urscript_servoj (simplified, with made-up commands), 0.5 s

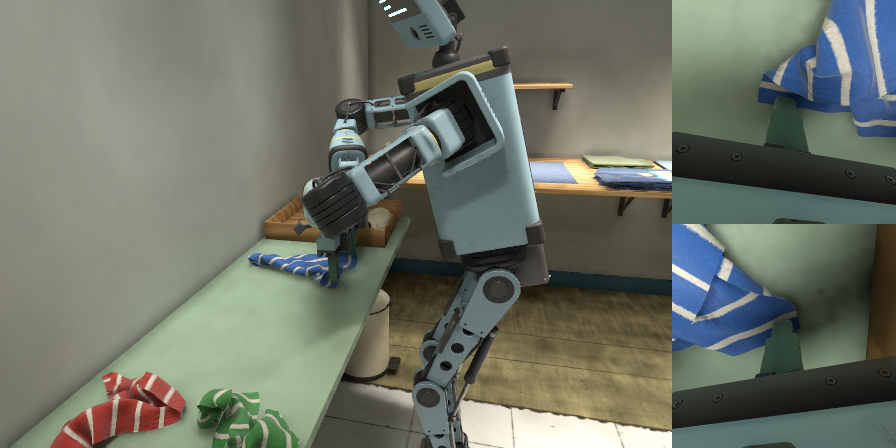R joints 102 -1 -119 104 79 -63 110, 299 50 23, 0 1 -100, -1 -100 -1, 0. L joints 75 57 -93 130 59 -80 75, 300 232 23, -1 0 -100, -2 -100 0, 0. Torso joints 485. Base. Camera -32 1307 548, 27 -91 -32, -96 -28 -3
right: servoj([1.7804, -0.0249, -2.0697, 1.8204, 1.3799, -1.0994, 1.9162])
right: rq_move(255)
left: servoj([1.3100, 1.0009, -1.6232, 2.2750, 1.0353, -1.3956, 1.3115])
left: rq_move(255)
set_torso([0.485])
set_base([0.000, 0.000, 0.0000])

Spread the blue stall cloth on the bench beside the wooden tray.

right: servoj([1.7778, -0.0348, -2.0660, 1.8127, 1.3822, -1.1028, 1.9180])
right: rq_move(162)
left: servoj([1.3102, 0.9974, -1.6222, 2.2753, 1.0360, -1.3985, 1.3145])
left: rq_move(152)
